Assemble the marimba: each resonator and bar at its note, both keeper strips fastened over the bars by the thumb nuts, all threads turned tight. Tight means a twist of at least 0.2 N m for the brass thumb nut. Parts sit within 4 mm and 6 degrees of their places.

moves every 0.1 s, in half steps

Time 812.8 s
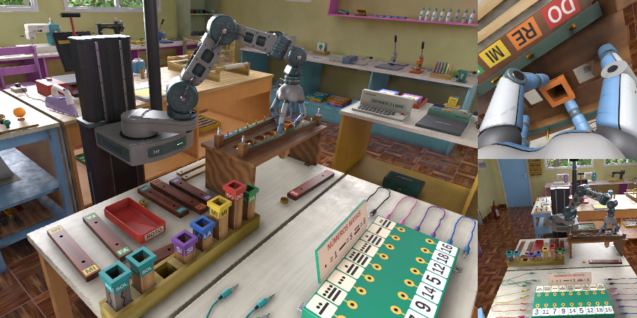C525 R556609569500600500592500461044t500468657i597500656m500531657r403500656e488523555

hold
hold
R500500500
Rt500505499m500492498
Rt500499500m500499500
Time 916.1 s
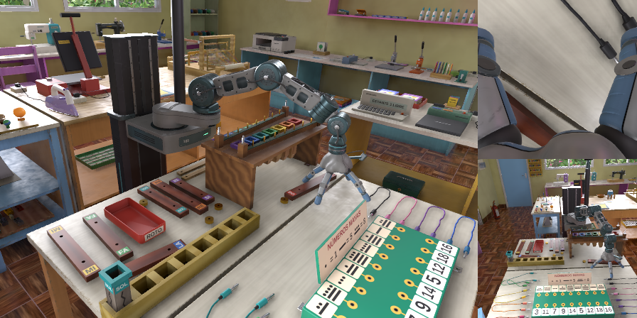C525 R597655511508599492433500425160t500378639i622500639m500622639r378500639e533557542

R509486494
R499470502
R489450510503500502500
R485442512507500507500
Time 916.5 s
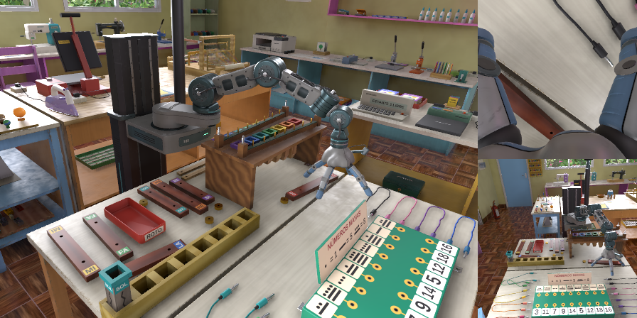C525 R597648512507600494433500425160t500378639i622500639m500622639r378500639e532555542

R489458510
R495484504502500504500
hold
hold
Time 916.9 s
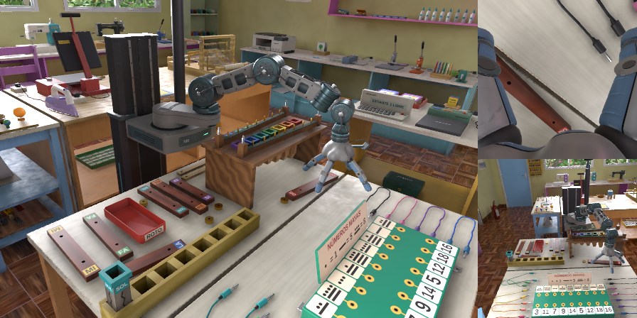C525 R596644513505600495433500425160t500378639i622500639m500622639r378500639e531552543

hold
Rt500501501i499500501m500499501r502500501
Rt500508506i492500506m500492506r508500506
Rt500518513i482500513m500482513r518500513
Rt500524515i476500516m500476516r524500516
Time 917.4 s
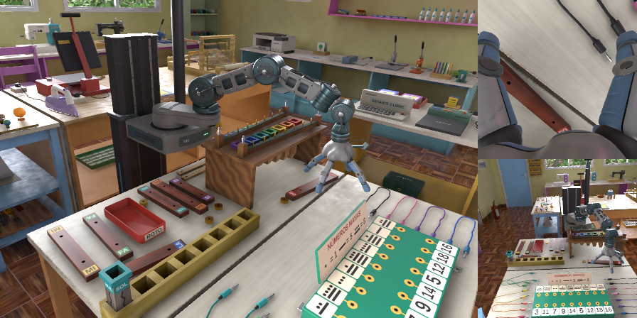C525 R596644513505600495433500425160t500387646i615500645m500614645r385500645e531553542

Rt500520512i479500513m500479513r521500513
Rt500511506i487500507m500487507
hold
hold
